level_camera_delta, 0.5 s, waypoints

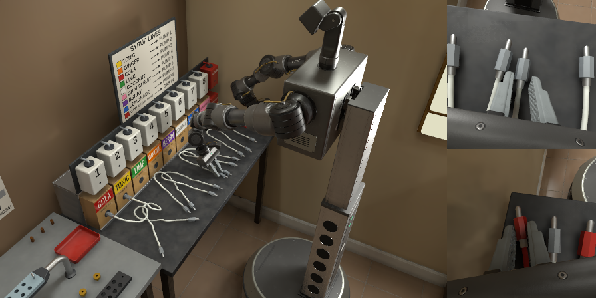R 262 1277 1849, 60 80 -6, -10 0 -99, 17. L -6 1277 1436, 51 83 -22, -53 9 -85, 22. Camera 1295, 1 62 78, 100 -1 0

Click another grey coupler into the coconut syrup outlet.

R500501500500500500484 L513499492500500500478
